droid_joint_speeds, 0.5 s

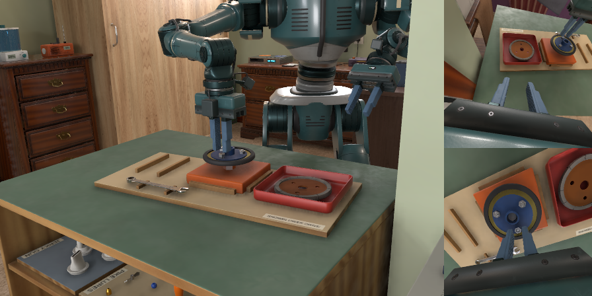R joints 74 39 -78 73 -102 87 -115, 557 -266 103, 0 0 -100, 54 84 0, 18. L joints 47 43 -63 128 37 -66 -143, 445 57 158, 55 -45 -70, -64 -77 -1, 36. Torso joints 400. Base. Camera 1516 -156 396, -95 -11 -30, -10 99 -4

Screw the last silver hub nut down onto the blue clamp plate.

[-0.01, -0.01, -0.07, -0.03, 0.01, -0.08, -1.19, 0.83, 0.00, 0.00, 0.00, 0.00, 0.00, 0.00, 0.00, 0.67, 0.000, 0.000, 0.000, 0.000]
